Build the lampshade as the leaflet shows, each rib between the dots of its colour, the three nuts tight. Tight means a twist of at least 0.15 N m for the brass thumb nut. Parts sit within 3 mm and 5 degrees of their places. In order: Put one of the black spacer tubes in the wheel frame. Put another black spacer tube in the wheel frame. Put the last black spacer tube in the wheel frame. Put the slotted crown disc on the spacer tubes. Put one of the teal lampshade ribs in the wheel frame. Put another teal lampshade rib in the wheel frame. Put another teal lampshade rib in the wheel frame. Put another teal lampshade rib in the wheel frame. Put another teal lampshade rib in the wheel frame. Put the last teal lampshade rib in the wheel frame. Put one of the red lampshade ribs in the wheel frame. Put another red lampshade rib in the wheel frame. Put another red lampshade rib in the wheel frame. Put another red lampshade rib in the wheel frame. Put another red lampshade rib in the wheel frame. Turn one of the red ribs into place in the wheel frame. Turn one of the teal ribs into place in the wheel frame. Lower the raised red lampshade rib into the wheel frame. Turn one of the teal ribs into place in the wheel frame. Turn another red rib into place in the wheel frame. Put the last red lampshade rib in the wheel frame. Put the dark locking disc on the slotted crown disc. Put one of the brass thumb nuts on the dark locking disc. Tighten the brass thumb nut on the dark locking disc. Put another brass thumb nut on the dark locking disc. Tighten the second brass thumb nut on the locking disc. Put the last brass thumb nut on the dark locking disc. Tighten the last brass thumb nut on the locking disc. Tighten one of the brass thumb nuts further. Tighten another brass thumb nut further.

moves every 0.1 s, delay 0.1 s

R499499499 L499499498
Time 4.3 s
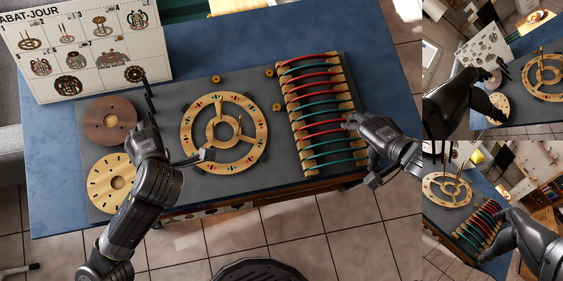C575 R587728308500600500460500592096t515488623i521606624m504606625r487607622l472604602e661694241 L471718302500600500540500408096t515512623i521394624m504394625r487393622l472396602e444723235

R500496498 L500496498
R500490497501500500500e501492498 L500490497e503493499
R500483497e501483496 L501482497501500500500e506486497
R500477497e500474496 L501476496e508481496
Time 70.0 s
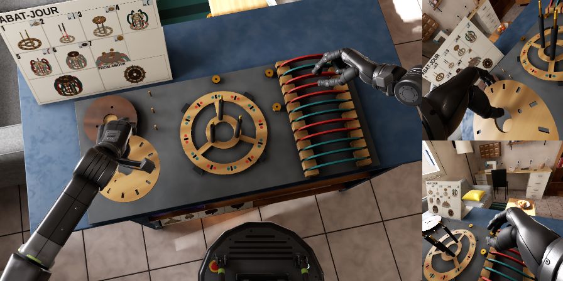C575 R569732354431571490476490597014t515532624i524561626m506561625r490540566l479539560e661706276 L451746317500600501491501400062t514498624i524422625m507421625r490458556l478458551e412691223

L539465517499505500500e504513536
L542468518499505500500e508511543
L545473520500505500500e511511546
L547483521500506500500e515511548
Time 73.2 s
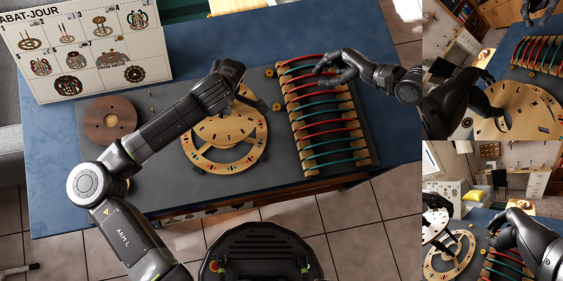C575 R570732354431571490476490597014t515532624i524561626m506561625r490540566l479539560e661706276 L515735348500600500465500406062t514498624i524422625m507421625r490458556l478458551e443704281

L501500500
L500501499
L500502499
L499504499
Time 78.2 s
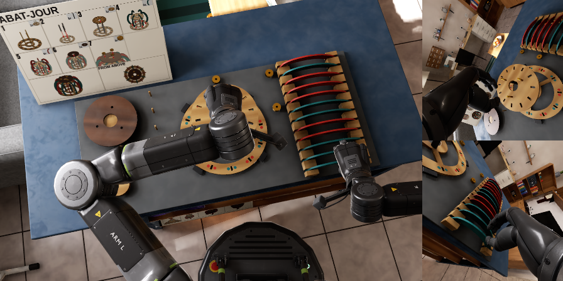C575 R591767308529594520476487596014t515532624i524561626m506561625r490540566l479539560e661710274 L506720326474596505481500402017t515470623i523437625m506437625r490460566l479461559e440694280

Lt500501501i500499501m500498501r500500501
hold
Li500499500m500499500
hold
Lr500500499
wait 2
R501507500
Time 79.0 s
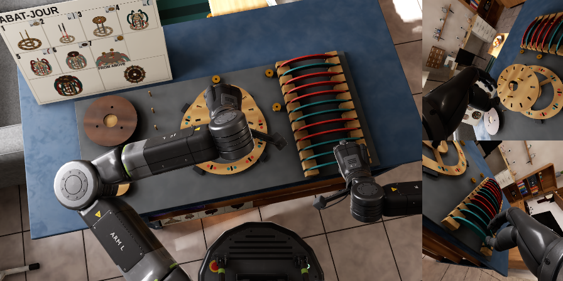C575 R591767308529594520476487596014t515532624i524561626m506561625r490540566l479539560e661710274 L506720326474596505481500402020t515470624i523436625m506436625r490460566l479461559e440694280

R502514500
R502517499
R500514499t500503500i500496500m500497500
R500508499t500505500i500494500m500495500
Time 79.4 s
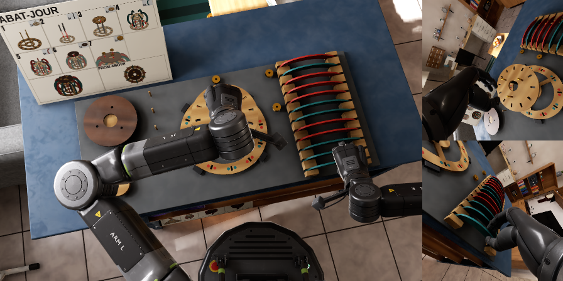C575 R591773309529594520476487596013t515533624i524561626m506560626r490540566l479539560e661713273 L506720326474596505481500402020t515470624i523436625m506436625r490460566l479461559e440694280

Rt500505500i500494500m500494500
Rt500505500i500493500m500495500
Rt500505500i500494500m500495500
R500500500t500503499i499497499m500499499
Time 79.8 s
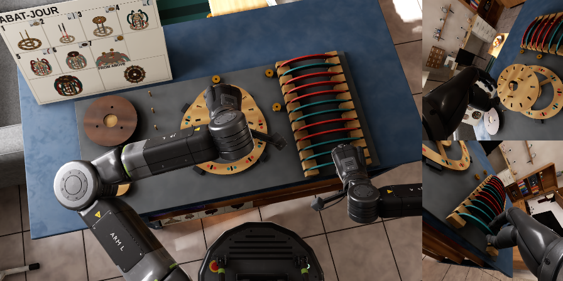C575 R591774309529594520476487596002t515537625i524554627m506554626r490540566l479539560e661713273 L506720326474596505481500402020t515470624i523436625m506436625r490460566l479461559e440694280

Rt501509496i498495497m500496497r500500498l500500498
Rt502516494i498493496m500494496r500500497
Rt502519493l501500497
Rt502520493i498492496m499493498r500500497
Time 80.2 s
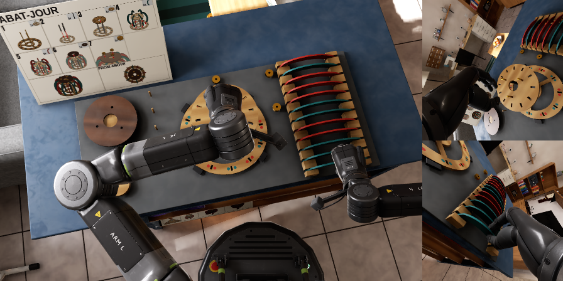C575 R591774309529594520476487596000t515538624i524553626m507553624r490540563l479539557e661713273 L506720326474596505481500402020t515470624i523436625m506436625r490460566l479461559e440694280

R500497499t502518493m499493497r500500497l501501497
R500486499t502517494i498490496m499492496r500500497
R500472499e502485503
R499458500500501501500r500500497l500500498e502478505
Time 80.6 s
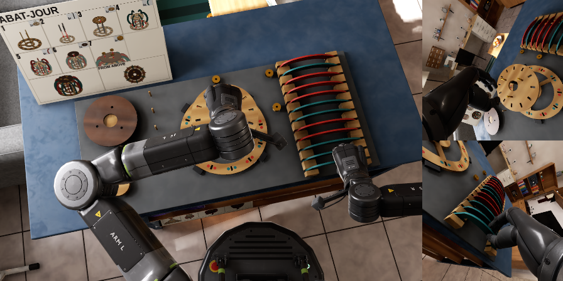C575 R591768309529594520476487596000t515539624i524553626m506554625r491540560l479540554e662711274 L506720326474596505481500402020t515470624i523436625m506436625r490460566l479461559e440694280

R495450501500503504500e501477506
R486453504500508512500e499484507
R477460507500513521500r499501499l500501498e495492508
R471470510500516527500e490501509
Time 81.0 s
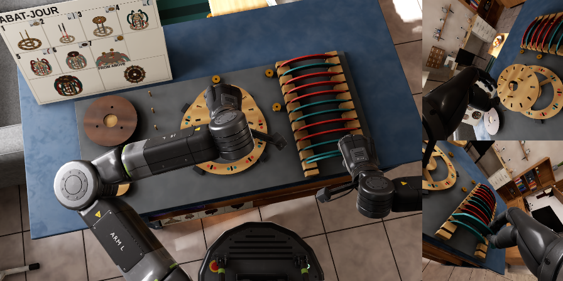C575 R586750310515597518489484598000t515538624i525553626m506554625r490540558l479540552e661704276 L506720326474596505481500402020t515470624i523436625m506436625r490460566l479461559e440694280

R469478511500518529500e488508509
R468484510500518530500t503518493r500501499l500501499e486514508
R467487510501517531500e486518506
R465495509503514532500e488527501
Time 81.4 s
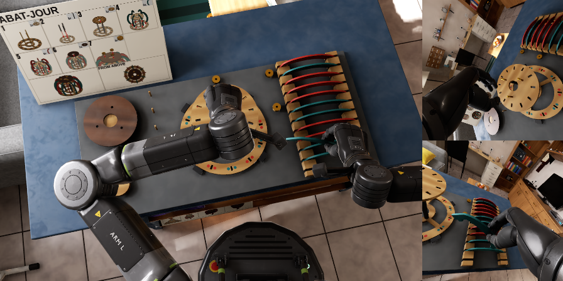C575 R570742315477595519521486597000t515538624i525553626m506554625r490541557l478541551e655709280 L506720326474596505481500402020t515470624i523436625m506436625r490460566l479461559e440694280

R463504510505511533500r500502499e489533496
R462516510507507533500
R461524509509504532500
R460530508509502527500
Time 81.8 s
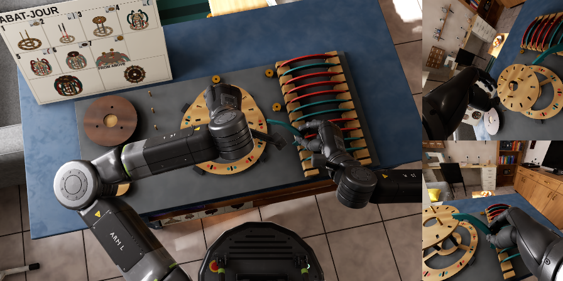C575 R555746320443577529536491593000t515538624i525553626m506554625r490543556l478542551e652720278 L506721326474597505481500402020t515470624i523436625m506436625r490460566l479461559e440694280

R462530508507500520500e479539488
R474526505504500511500e484525493
R490518501502500504500
R499509499
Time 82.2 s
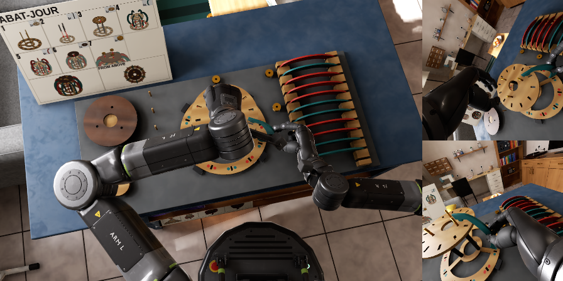C575 R541757323427558536540494592000t515538624i525553626m506554625r490543556l478542551e644737272 L506721326474597505481500402020t515470624i523436625m506436625r490460566l479461559e440694280

hold
R501499499
hold
hold
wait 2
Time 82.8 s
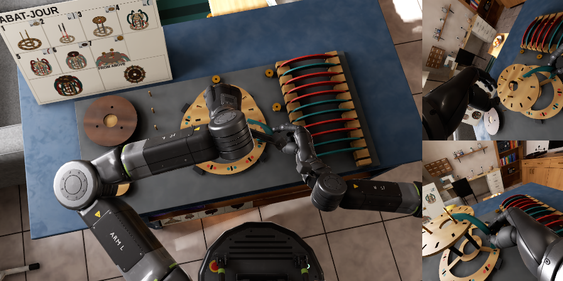C575 R542758323427558536539493592000t515538624i525553626m506554625r490543556l478542551e644737272 L506721326474597505481500402020t515470624i523436625m506436625r490460566l479461559e440694280

R500502500498500499500
R500504501496500498500
R500504501496500498500
R500502500
R501502499
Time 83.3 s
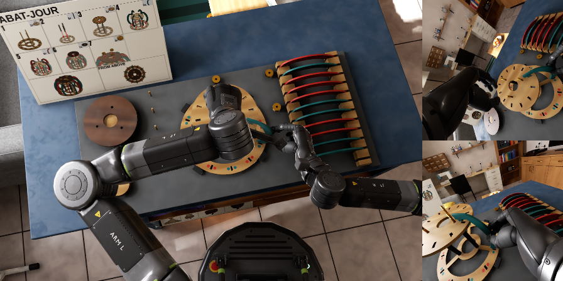C575 R541760324428562533539497592000t515538624i525553626m506554625r490543556l478542551e643737273 L506721326474597505481500402020t515470624i523436625m506436625r490460566l479461559e440694280

R501502499
R501502499
R500501499
Rt504518493i497490496m500492497
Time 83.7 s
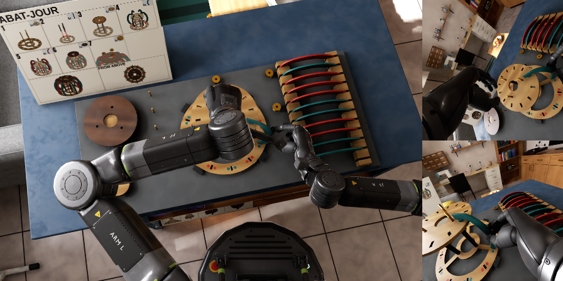C575 R542761324428562533539497592000t515538624i525553626m506554625r490543556l478542551e643737273 L506720326474597505481500402020t515470624i523436625m506436625r490460566l479461559e440694280

R500500499
hold
hold
hold
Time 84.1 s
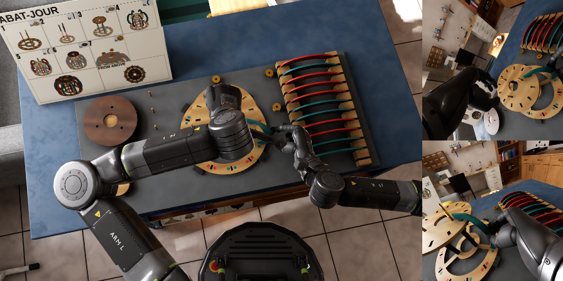C575 R542761324428562533539497592000t516538624i525553626m507553626r490543556l478542551e643737272 L506720326474597505481500402020t515470624i523436625m506436625r490460566l479461559e440694280

hold
hold
R501500499
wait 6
R500501499
R500502499
R500503499
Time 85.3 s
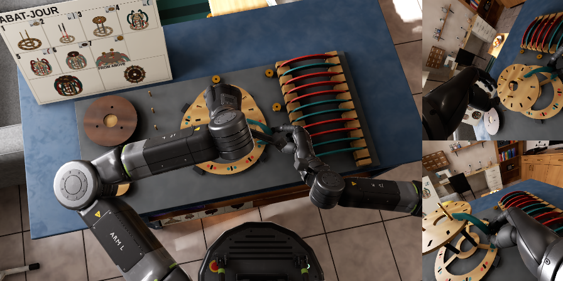C575 R542762324428562533539497592000t516538624i525553626m507554626r490543556l478542551e643738272 L506721326474597505481500402020t515470624i523436625m506436625r490460566l479461559e440694280

R500502499t502514495i497492497m499494497
R500501499t501505499i499497499m500498499
Rt500499500i500501500m500501500
Rt500499500m500501500
Rt500498500i500502500m500502500
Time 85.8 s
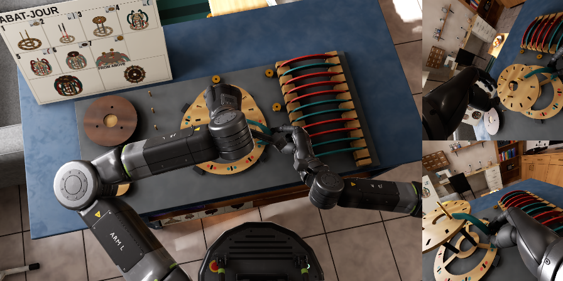C575 R542763324428562533539497592003t516537625i525555626m507555626r490543556l478542551e643738272 L506720326474597505481500402020t515470624i523436625m506436625r490460566l479461559e440694280

Rt500498500i500502500m500502500
Rt500495500i500507500m500507500r500499501l500499501
Rm500506500r500499502
Rt500498500i499504500r500498506l500499504
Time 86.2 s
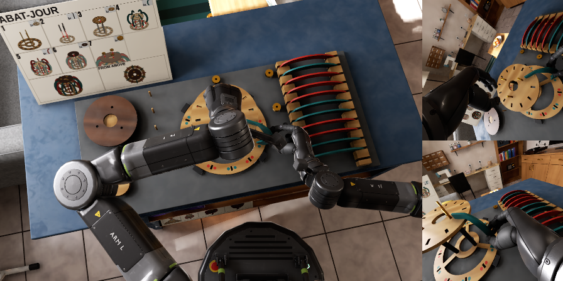C575 R542763324428562533539497592013t516532625i525560626m507561626r490542557l478541551e643738272 L506721326474597505481500402020t515470624i523436625m506436625r490460566l479461559e440694280

R502497499m500501500r500499504l500499504
R508490497r500499507l501499506
R516483497501500498500e515486501
R524481512500497490500r500499503l501499504e518470510
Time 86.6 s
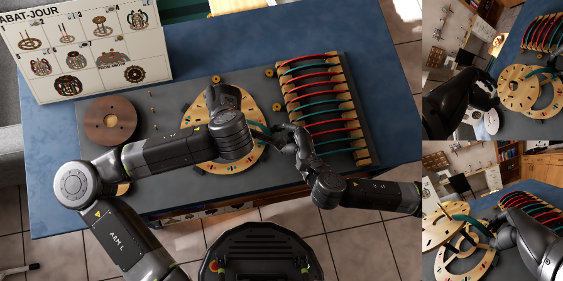C575 R543761323428562533539497592014t516532625i524561626m507562626r490541563l479539557e645738271 L506721326474597505481500402020t515470624i523436625m506436625r490460566l479461559e440694280

R528484529500493480500r500500502l500500502e516458518
R526489543500490473500l500500501e508454523
R523495550499489470500e498455525
R521496553499488469500e490457526
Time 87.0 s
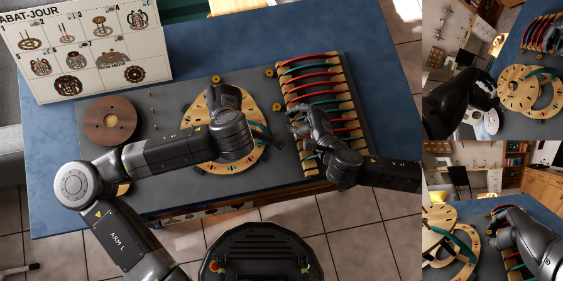C575 R556757339451583525524485596014t516532625i524561626m507562626r490541566l479539560e650718280 L506720326474596505481500402020t515470624i523436625m506436625r490460566l479461559e440694280

R521497553500488468500e484461524
R521497552500488468500e478465523
R520497551500489468500e473470521
R520499550500489468500e467476520
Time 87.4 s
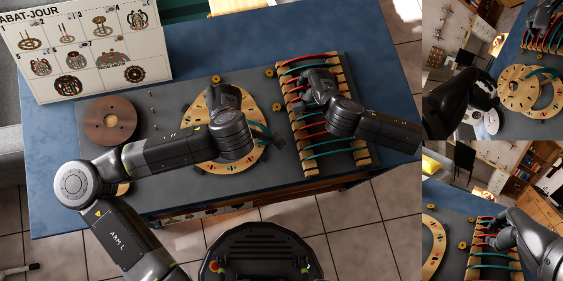C575 R566757361489598519499481598014t516532625i524561626m507562626r490541566l479539560e641703290 L506721326474596505481500402020t515470624i523436625m506436625r490460566l479461559e440694280

R520500550500489469500e465480517
R518509544500490473500e464490514
R515518535501492478500
R509523520501495486500
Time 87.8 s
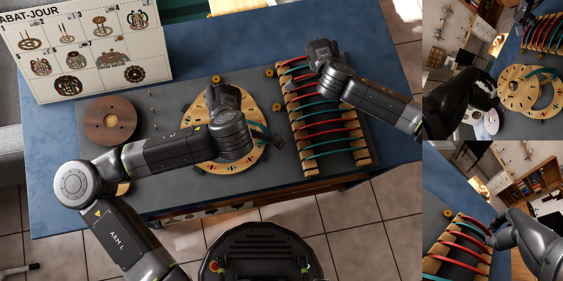C575 R575760380525595519479486597014t516532625i524561626m507562626r490541566l479539560e627698296 L506721326474596505481500402020t515470624i523436625m506436625r490460566l479461559e440694280

R503523506
R501515498
hold
hold
